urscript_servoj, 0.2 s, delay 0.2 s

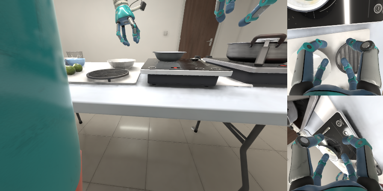R joints 112 17 -64 87 71 -81 -44, 470 149 947, 48 34 -81, -72 67 -14, 56, tips 0 -40 123, 30 0 124, 0 30 124, -30 0 124. L joints 108 109 -95 98 -61 83 -86, 415 505 905, 13 -22 -97, -10 -97 21, 59, tips 0 40 124, 32 0 124, 0 -32 124, -28 0 123. Torso joints 259. Camera 138 71 876, 57 69 -44, 77 -63 0
servoj([1.9463, 0.2880, -1.1205, 1.5159, 1.2441, -1.4066, -0.7623]) # right
rq_move(141) # right
set_thumb([0.000, -0.040, 0.123]) # right
set_index([0.030, 0.000, 0.124]) # right
set_middle([0.000, 0.030, 0.124]) # right
set_ring([-0.030, 0.000, 0.124]) # right
servoj([1.8840, 1.9097, -1.6609, 1.7176, -1.0687, 1.4531, -1.4986]) # left
rq_move(136) # left
set_thumb([0.000, 0.040, 0.124]) # left
set_index([0.032, 0.000, 0.124]) # left
set_middle([0.000, -0.032, 0.124]) # left
set_ring([-0.028, 0.000, 0.123]) # left
set_torso([0.259])

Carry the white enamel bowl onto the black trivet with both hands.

servoj([1.8482, 0.3158, -1.1880, 1.5695, 1.0255, -1.0898, -1.0603]) # right
rq_move(194) # right
set_thumb([0.000, -0.027, 0.121]) # right
set_index([0.016, 0.000, 0.120]) # right
set_middle([0.000, 0.016, 0.120]) # right
set_ring([-0.016, 0.000, 0.120]) # right
servoj([1.8023, 1.7435, -1.6584, 1.4104, -0.8721, 1.3963, -1.8188]) # left
rq_move(202) # left
set_thumb([0.000, 0.022, 0.120]) # left
set_index([0.010, 0.000, 0.117]) # left
set_middle([0.000, -0.010, 0.117]) # left
set_ring([-0.009, 0.000, 0.116]) # left
